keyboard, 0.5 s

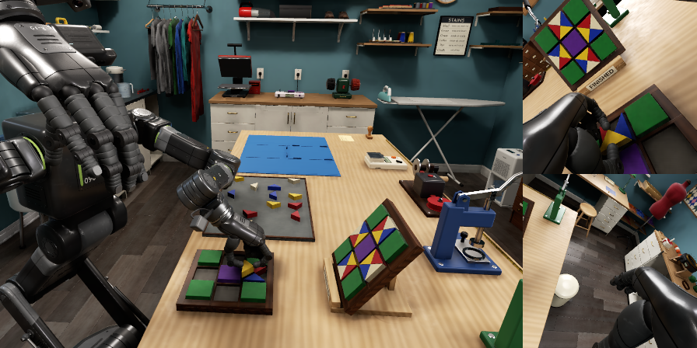R -175 123 335, 0 100 0, 91 0 -42, 96, tips 15 -12 123, 21 106 124, 4 106 125, -13 107 122, -28 104 102. L -20 497 665, 5 100 0, -100 5 3, 11, tips 17 -28 107, 18 -64 109, 6 -44 69, -10 -41 61, -22 -40 56. Camera 540, 1 36 93, 100 -2 0

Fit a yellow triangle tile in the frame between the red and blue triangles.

L> d6 f10 x4
